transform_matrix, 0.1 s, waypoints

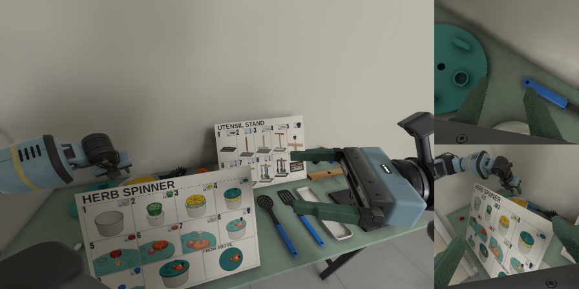R 426 -34 347, -2 96 -28, 100 3 5, 110. L 464 558 109, 30 39 -87, 80 -60 0, 45. Base. Head 21 34. Camera 198 32 545, 77 30 -56, 36 -93 0
right matrix: -0.056 0.998 -0.016 0.426 0.277 0.031 0.960 -0.034 0.959 0.049 -0.279 0.347; gripper: 0.110
left matrix: 0.524 0.799 0.296 0.464 0.697 -0.601 0.390 0.558 0.489 0.002 -0.872 0.109; gripper: 0.045
base: 0.000 0.000 0.000
head: 0.373 0.596

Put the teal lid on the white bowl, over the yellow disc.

left matrix: 0.349 0.917 0.193 0.441 0.797 -0.399 0.454 0.572 0.493 -0.004 -0.870 0.096
base: 0.000 0.000 -0.001
